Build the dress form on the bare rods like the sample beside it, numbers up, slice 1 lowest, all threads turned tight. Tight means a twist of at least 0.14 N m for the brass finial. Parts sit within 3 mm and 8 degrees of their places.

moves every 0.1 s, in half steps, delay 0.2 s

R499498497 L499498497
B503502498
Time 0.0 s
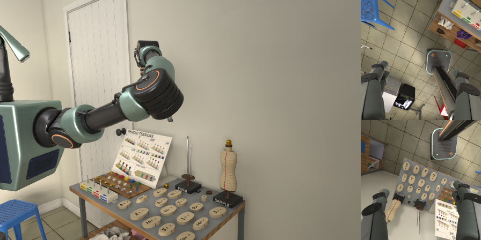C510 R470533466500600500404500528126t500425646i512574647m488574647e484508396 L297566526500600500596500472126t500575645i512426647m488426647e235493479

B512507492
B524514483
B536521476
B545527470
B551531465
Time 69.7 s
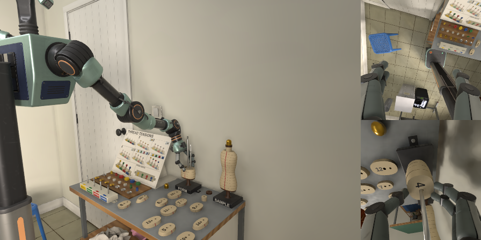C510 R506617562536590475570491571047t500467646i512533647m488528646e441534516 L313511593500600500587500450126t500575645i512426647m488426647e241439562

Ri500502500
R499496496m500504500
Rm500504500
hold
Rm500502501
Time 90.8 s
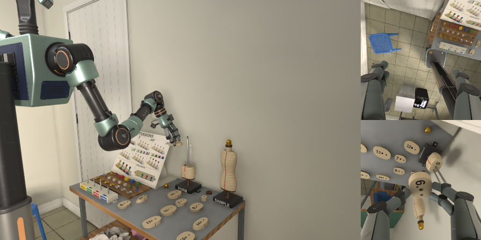C510 R491574544543590499526489596038t500472645i512529647m488524646e433555477 L313511593500600500587500450126t500575645i512426647m488426647e241438562

R548460556500536498500
R549470560500538500500
R543494549500538500500
R533514536500536502500t500509498i500490498m500496499
R518518515500522502500t500510498m500495499
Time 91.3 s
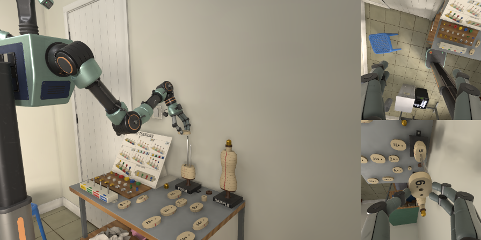C510 R502564558541590484557489581038t500472645i512529647m488524646e440544503 L313512593500600500587500450126t500575645i512426647m488426647e241439562

R506510503i500489498
R499504496t500508498i500490498m500496499
Rt500507499i500491498m500497499
hold
hold
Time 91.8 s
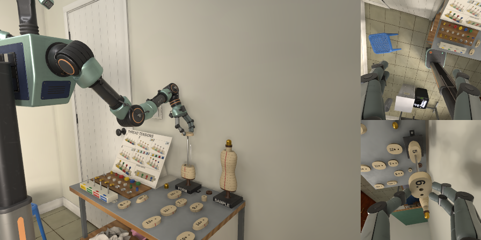C510 R506567561537590478567490573038t500472645i512529647m488524646e442538510 L313511593500600500587500450126t500575645i512426647m488426647e241439562

R502504498502500500500i500492498
R503506496502500502500
R501508494
R499506494
R499510496
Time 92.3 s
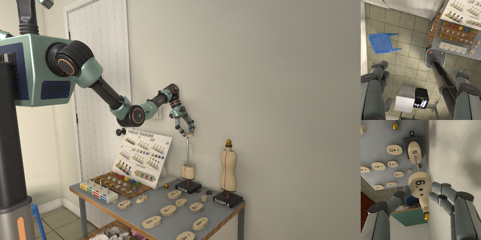C510 R506569561537591479567490573038t500471646i512529647m488524646e442538510 L313512593500600500587500450126t500575645i512426647m488426647e241439562

R500510498
hold
R498502498
hold
hold
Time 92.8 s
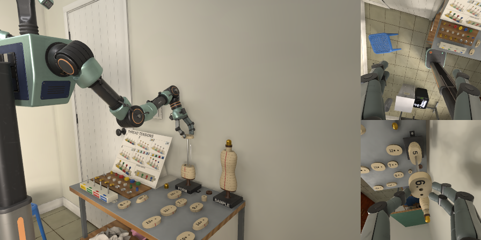C510 R506571561537591479567490573038t500471646i512529647m488524646e442539509 L313511593500600500587500450126t500575645i512426647m488426647e241439562

R501516496
R501536496
R500544498
R500538500
R498540498
